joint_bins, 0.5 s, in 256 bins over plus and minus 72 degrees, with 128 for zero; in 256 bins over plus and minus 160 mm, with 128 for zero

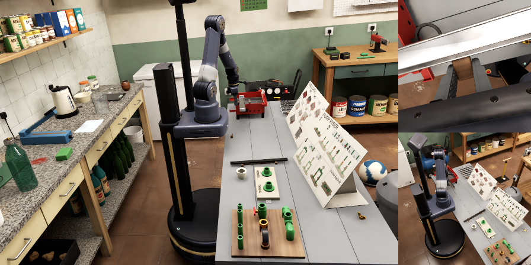R joints -62 30 118 -7 31 -115, 221 274 171, 7 0 -100, 4 -100 1, 26. Torso joints 586. Base. Camera 286 -1636 914, -15 88 -44, 99 12 -10

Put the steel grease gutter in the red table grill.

128 128 128 128 128 128 1 128 102 202 128
